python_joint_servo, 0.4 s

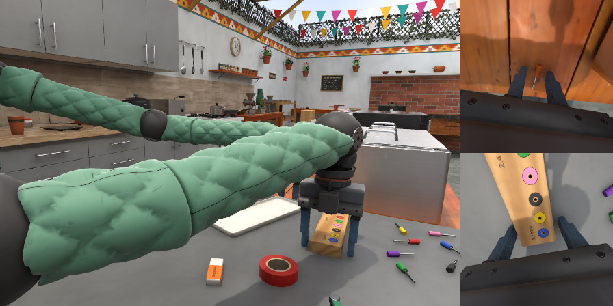R joints 64 42 -57 76 -113 98 -24, 931 -385 64, 0 0 -100, 78 -63 0, 73. L joints 73 6 -70 48 -115 91 -99, 1015 -18 13, 0 0 -100, 68 -73 0, 32. Torso joints 637. Camera 627 -853 335, 22 96 -18, 97 -22 2
right.servo_j([1.122, 0.728, -1.003, 1.331, -1.967, 1.716, -0.419])
right.gripper.move(0.073)
left.servo_j([1.267, 0.110, -1.214, 0.838, -2.013, 1.589, -1.729])
left.gripper.move(0.032)
torso.move(0.637)

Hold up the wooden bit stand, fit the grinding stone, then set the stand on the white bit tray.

right.servo_j([1.123, 0.728, -1.003, 1.329, -1.964, 1.717, -0.421])
right.gripper.move(0.046)
left.servo_j([1.268, 0.108, -1.215, 0.833, -2.013, 1.590, -1.731])
left.gripper.move(0.000)
